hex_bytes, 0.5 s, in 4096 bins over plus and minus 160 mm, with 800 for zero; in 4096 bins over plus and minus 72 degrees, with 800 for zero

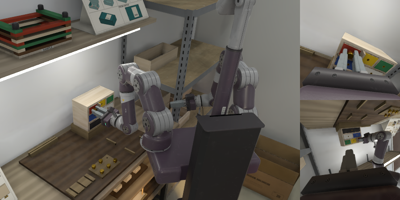R 190 831 1364, -97 26 5, -6 -1 -100, 0. L -213 855 1292, -83 0 56, 54 -26 80, 19. Base. Camera 1042, 4 51 86, 100 -8 0

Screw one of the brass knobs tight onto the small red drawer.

800800800800800800FEE7FE8018037F98051A7A2C800800800
